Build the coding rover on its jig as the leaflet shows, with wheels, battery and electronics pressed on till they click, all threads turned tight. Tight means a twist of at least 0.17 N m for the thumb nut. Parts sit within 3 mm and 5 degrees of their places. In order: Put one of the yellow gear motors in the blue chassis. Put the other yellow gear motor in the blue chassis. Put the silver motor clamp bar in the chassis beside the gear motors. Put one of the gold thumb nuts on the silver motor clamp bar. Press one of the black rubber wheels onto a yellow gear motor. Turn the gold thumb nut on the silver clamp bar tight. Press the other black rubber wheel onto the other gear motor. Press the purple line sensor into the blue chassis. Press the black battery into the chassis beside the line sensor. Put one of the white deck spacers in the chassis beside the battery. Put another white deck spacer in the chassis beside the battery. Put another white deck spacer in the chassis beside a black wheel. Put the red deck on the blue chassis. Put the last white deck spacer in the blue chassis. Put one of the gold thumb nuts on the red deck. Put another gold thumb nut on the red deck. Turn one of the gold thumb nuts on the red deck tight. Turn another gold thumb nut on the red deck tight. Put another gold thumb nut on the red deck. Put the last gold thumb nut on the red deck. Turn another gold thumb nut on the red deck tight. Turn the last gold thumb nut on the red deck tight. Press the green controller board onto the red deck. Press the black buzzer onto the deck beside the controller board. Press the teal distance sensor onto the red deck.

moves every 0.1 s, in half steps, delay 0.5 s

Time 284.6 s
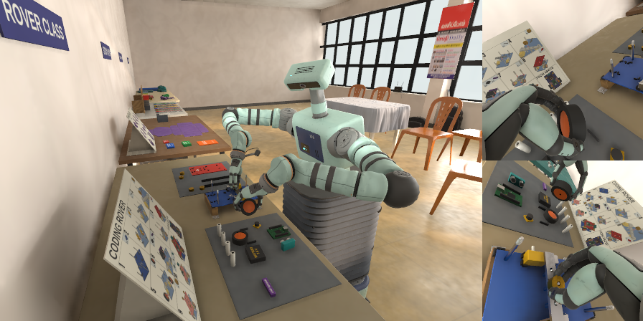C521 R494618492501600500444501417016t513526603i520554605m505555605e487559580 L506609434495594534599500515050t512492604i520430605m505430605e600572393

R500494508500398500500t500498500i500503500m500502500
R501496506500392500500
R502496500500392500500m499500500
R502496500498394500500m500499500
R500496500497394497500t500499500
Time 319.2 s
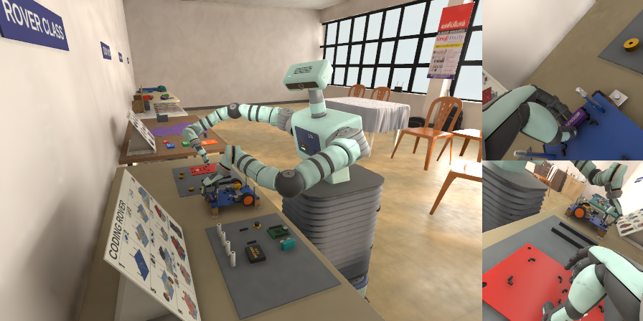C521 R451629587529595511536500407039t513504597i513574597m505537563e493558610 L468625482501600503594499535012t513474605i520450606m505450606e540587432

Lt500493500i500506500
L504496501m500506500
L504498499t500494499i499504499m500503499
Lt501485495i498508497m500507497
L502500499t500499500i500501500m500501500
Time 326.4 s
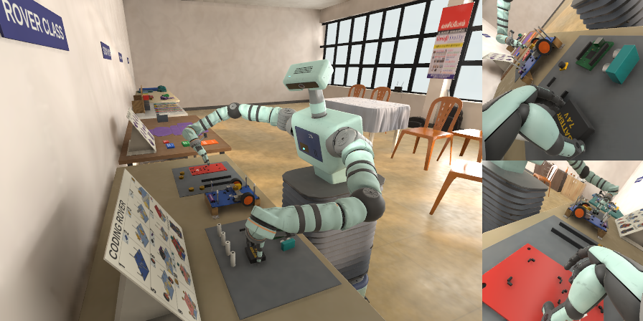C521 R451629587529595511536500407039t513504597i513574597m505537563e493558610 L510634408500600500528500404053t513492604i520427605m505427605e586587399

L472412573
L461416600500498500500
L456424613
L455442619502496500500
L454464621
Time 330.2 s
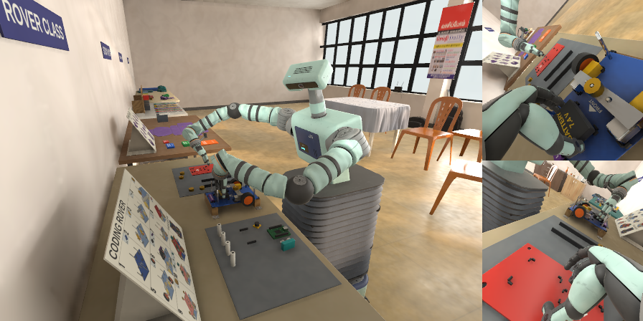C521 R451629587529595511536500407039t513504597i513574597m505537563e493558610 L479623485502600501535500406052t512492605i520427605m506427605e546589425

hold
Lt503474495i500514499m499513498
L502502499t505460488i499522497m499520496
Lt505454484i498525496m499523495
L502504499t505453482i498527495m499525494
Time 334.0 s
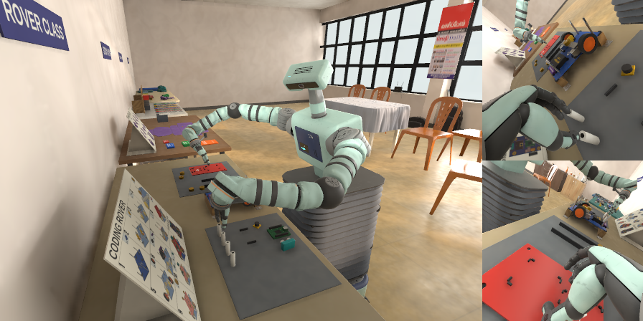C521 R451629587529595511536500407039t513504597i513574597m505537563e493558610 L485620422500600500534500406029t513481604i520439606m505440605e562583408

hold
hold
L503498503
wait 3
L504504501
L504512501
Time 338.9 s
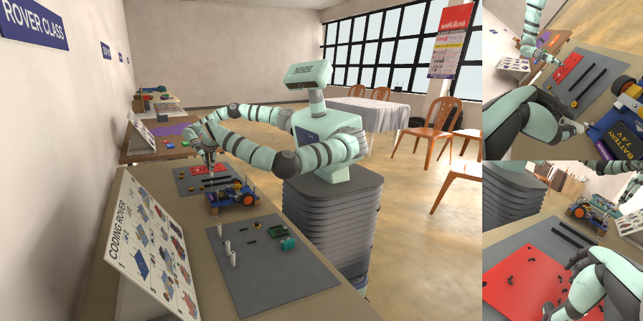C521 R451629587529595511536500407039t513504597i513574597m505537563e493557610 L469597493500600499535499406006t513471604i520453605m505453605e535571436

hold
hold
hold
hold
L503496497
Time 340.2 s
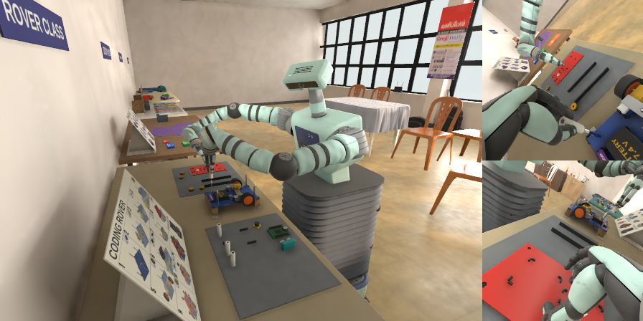C521 R451629587529595511536500407039t513504597i513574597m505537563e493557610 L468601495500600500535500406006t513471604i520453605m505453605e535573436

L500504502
L502506499
L505508497
L504508499
L502508499
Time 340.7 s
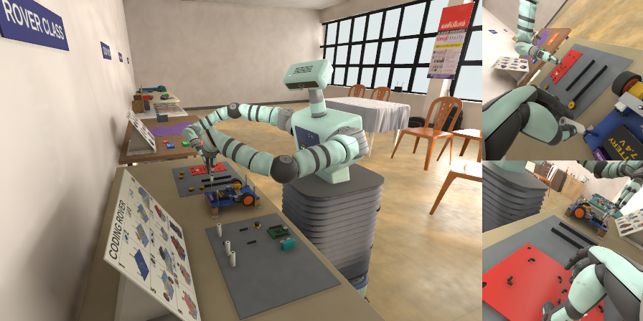C521 R451629587529595511536500407039t513504597i513574597m505537563e493557610 L468604495499600499535500406005t513471604i520453605m505453605e535575436

L502510499
L504510501
hold
L502504499
hold
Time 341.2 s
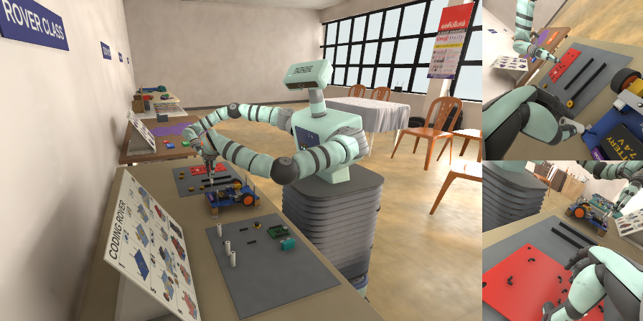C521 R451629587529595511536500407039t513504597i513574597m505537563e493557610 L468607495499600499535500406006t513471604i520453605m505453605e536577436

hold
hold
hold
L502502499
L502510499
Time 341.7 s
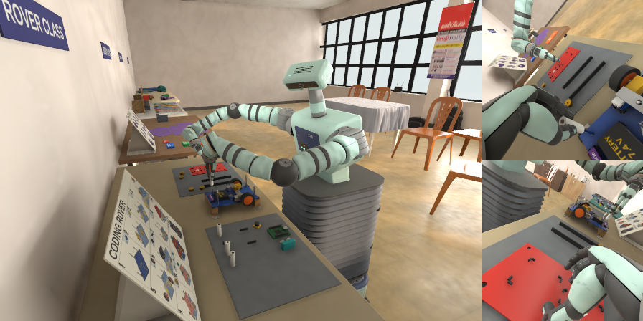C521 R451629587529595511536500407039t513504597i513574597m505537563e493558610 L468609495499600499535500406005t513471604i520453605m505453605e536578436

L502520499
L504528499
L504532499
L502532499
L502522499
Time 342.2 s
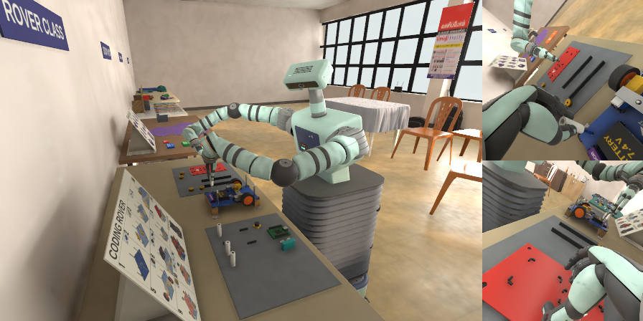C521 R451629587529595511536500407039t513504597i513574597m505537563e493557610 L468610495499600499535500406005t513471604i520453605m505453605e536579436

L504512499t501492497i499503499m500503498
Lt500497499i500501499m500501499
Lt500501500i500499500m500499500
L502494499t500502500i500499500m500499500
L502492499t500502500i500498500m500498500
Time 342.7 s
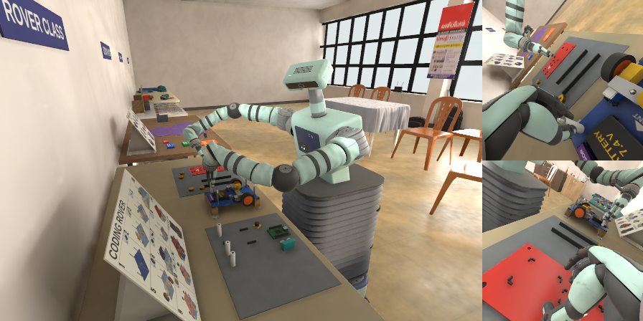C521 R451629587529595511536500407039t513504597i513574597m505537563e493557610 L468619495499600500535500406005t513471604i520453605m505453605e537584436

L502482500t500502500i500498500m500498500
L502468499t500505500i500493500m500492500
L505448497t500510500i500488500m500488500
L506432493t500502500i500496500m500496500
L511438470500498500500t500505500i500494500m500495500
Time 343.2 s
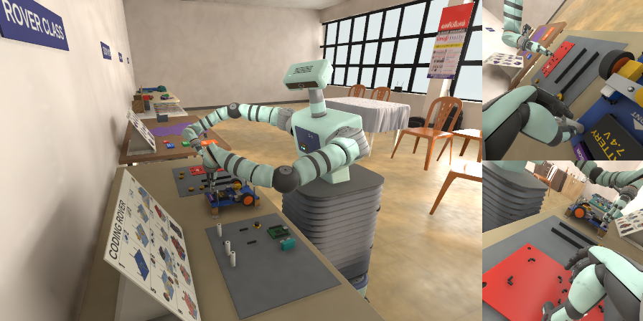C521 R451629587529595511536500407039t513504597i513574597m505537563e493557610 L468619495499600499535500406009t513473604i521451605m505451605e537584436

L519456441500496500500t500502500
L527476408500492500500
L532492384500490498500
L535496373500492498500
L538498371500492500500e561496437
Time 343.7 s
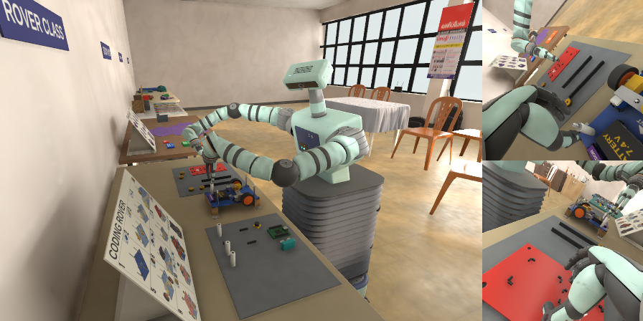C521 R451629587529595511536500407039t513504597i513574597m505537563e493557610 L469606492499600499536500407024t513479604i521443605m505443605e537577433

L537498373500490500500
L535498373500490498500
R504496499 L536498371500490498500
L536502371500490500500
L537520373498490500500
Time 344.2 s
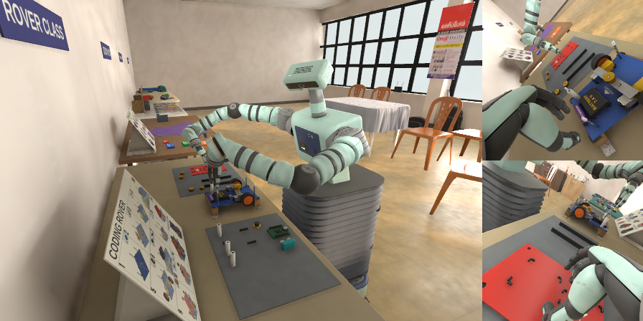C521 R451629587529595511536500407039t513504597i513574597m505537563e493558610 L477603461499600500543500410029t513482604i521440605m505440605e552576414

L537538373499490498500
L534556379500492498500
L531568388498492500500
L524556417498494500500
L516536450498496500500
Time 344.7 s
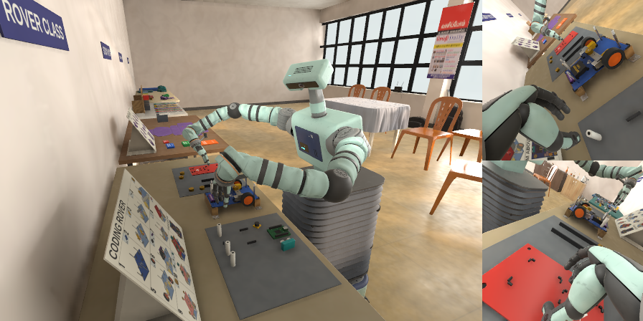C521 R451629587529595511536500407039t513504597i513574597m505537563e493557610 L486605425499600500552500414029t513482604i521440605m505440605e568576403

L510516478
hold
hold
hold
hold
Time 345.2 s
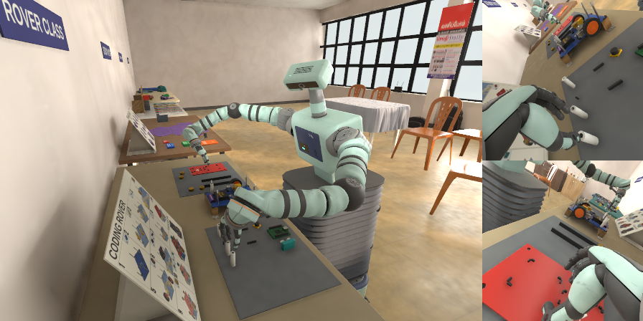C521 R451629587529595511536500407039t513504597i513574597m505537563e493557610 L493620399500600501557500418029t513482604i521440605m505440605e573581402

hold
L501496502
L499496504
hold
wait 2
L503504503
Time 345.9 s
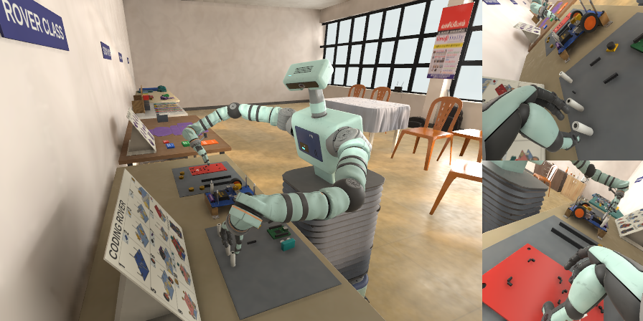C521 R451629587529595511536500407039t513504597i513574597m505537563e493557610 L494621398500600500557500418029t513482604i521440605m505440605e573581402

L505512503
L506522501
L504528501
L502524500
L502516500t500497500i499502500m500502500
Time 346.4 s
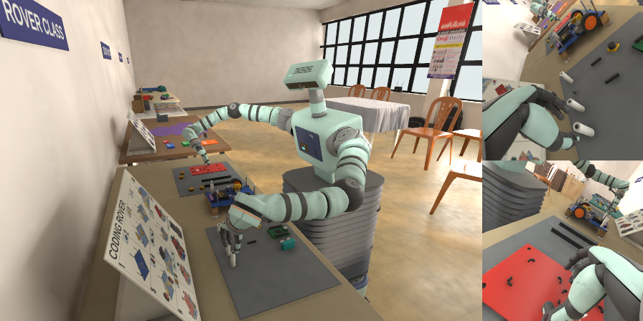C521 R451629587529595511536500407039t513504597i513574597m505537563e493557610 L493621398500600500557500418029t513482604i521440605m505440605e573581402

Lt500495500i499504500m500504500
Lm500504500
Lt500496500i500504500m500504500
Lt500496500i500504500m500504500
Li500504500m500504500
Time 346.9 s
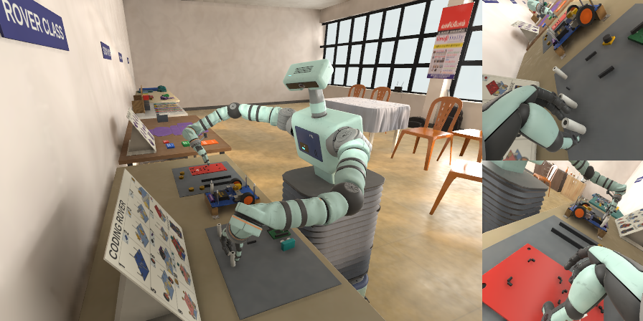C521 R451629587529595511536500407039t513504597i513574597m505537563e493557610 L493628398500600500557500418029t513482604i520440605m505440605e573585403

Lt500497500i500504500m500504500
Lt500497500i500504500m500504500
Lt500497500i500504500m500504500
Lt500496500i500504500m500504500
Li500504500m500505500
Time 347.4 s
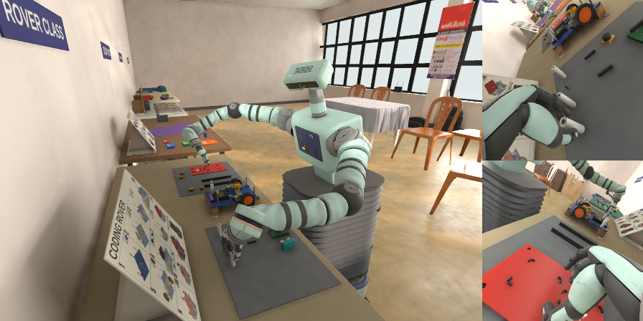C521 R451629587529595511536500407039t513504597i513574597m505537563e493557610 L494628398500600500557500418016t513475604i520446605m505446605e573585403

Lt500501500i500505500m500505500
Lt500497499i500501499m500501499
Lt500491497i499502498m500502498
Lt501485495i499503498m500502497
Lt501487496m500504498
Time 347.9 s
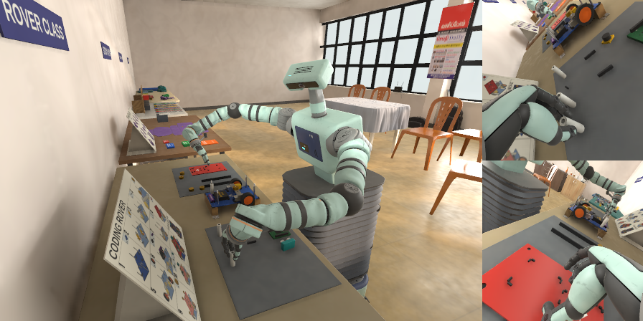C521 R451629587529595511536500407039t513504597i513574597m505537563e493557610 L494628398500600500557500418008t513472605i520451605m505451605e573585403

Lt501489497i499505499
L501486502t501491497i499506498m500506498
L501470504
L501448513
L497428528500502500500
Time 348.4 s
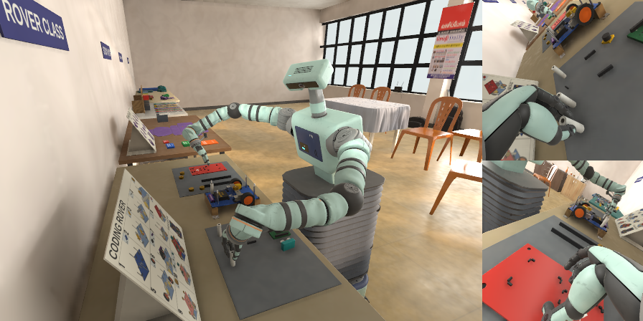C521 R451629587529595511536500407039t513504597i513574597m505537563e493558610 L494628398500600500557500418006t513470604i520451605m505452605e573585403

L490418559502506500500e488464499
L480414590502508500500
L475416611500510500500
L474424621500512500500
L474442625502514500500
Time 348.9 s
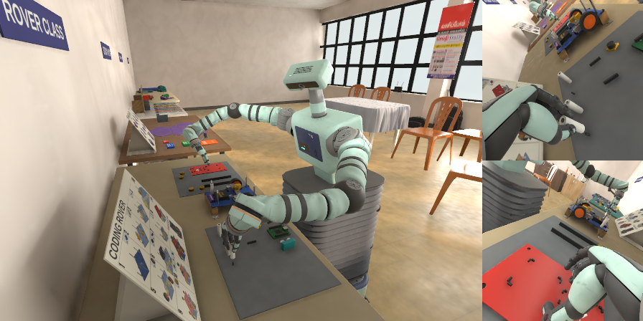C521 R451629587529595511536500407039t513504597i513574597m505537563e493557610 L493618402500600499557500418005t513470604i520452605m506452605e573580401

L474462623502514500500
L474482623500512500500
L474494623500512502500
L475498619501512502500
L477498610502510500500
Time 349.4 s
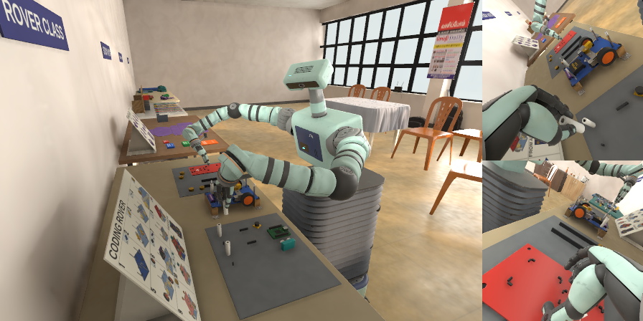C521 R451629587529595511536500407039t513504597i513574597m505537563e493558610 L486598432500600499548499412005t513470604i520452605m506452605e565572405

L483502584502508500500
L491508553501506502500
L496516524
L501520506
L504512499
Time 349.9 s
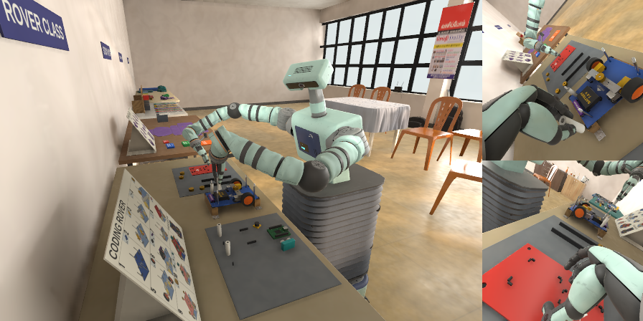C521 R451629587529595511536500407039t513504597i513574597m505537563e493557610 L478596465500600499538499407005t513470604i520452605m506452605e549572416

Lt502490496
hold
hold
L502498499
hold
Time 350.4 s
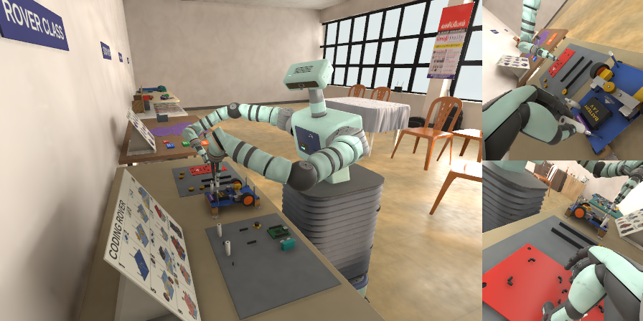C521 R451629587529595511536500407039t513504597i513574597m505537563e493557610 L477600473499600499535500406005t513470604i520452605m506452605e546575420

L503498497
hold
hold
hold
L505506495504500501500
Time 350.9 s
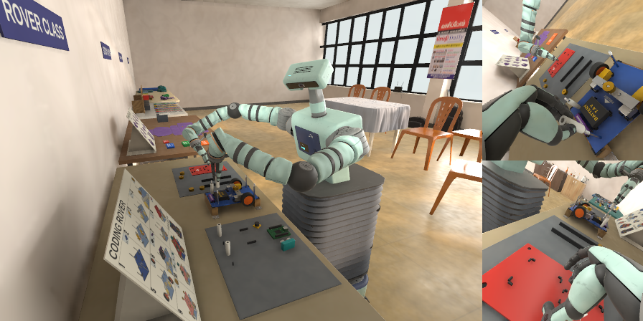C521 R451629587529595511536500407039t513504597i513574597m505537563e493557610 L477600473499600500535500406005t514470603i520452605m506452605e546575420

L506514491508500502500
L503512495
L500508500
L500504502
L500504502
L502508500
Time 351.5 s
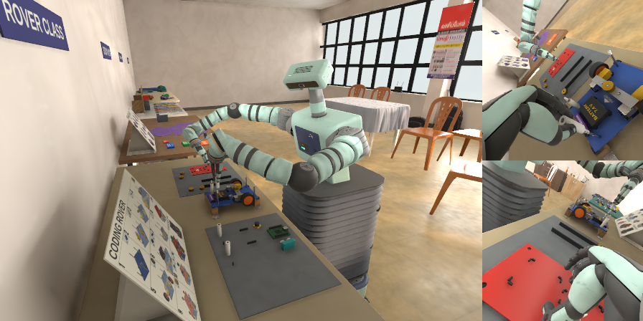C521 R451629587529595511536500407039t513504597i513574597m505537563e493557610 L477602472499600502535502406005t514470603i520452605m506452605e548577419

L502512499
L503516497
L500518498
L500518498
L502518499
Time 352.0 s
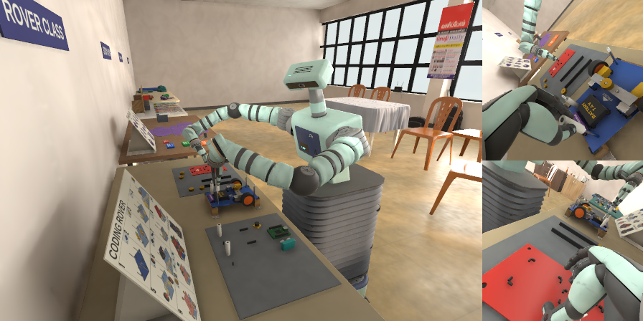C521 R451629587529595511536500407039t513504597i513574597m505537563e493557610 L476604472498600503535503406005t514470603i520452605m506453605e548579419

hold
hold
hold
L500504500t500490497m499503498
L499504498
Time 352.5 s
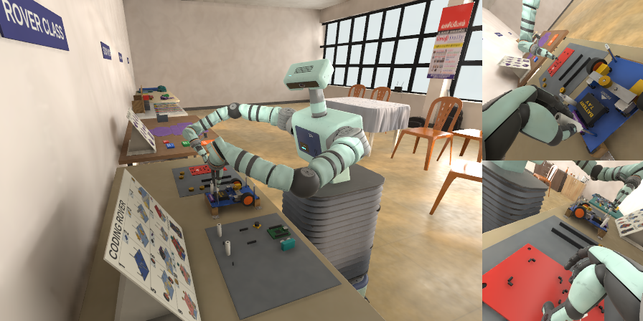C521 R451629587529595511536500407039t513504597i513574597m505537563e493558610 L476607472498600503535504406005t514470603i520452605m506454604e548580419

hold
L505496497501500502500
hold
L507496498
hold
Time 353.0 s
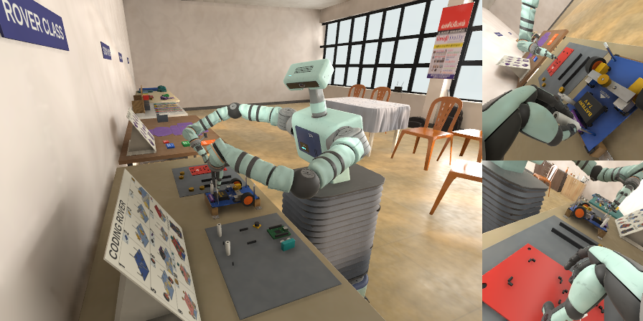C521 R451629587529595511536500407039t513504597i513574597m505537563e493558610 L476608472498600503535503406005t514470603i520452605m505454604e548581420

L504498499
L506498501
hold
L504498501t499491498i498506498m500503499
L501498502
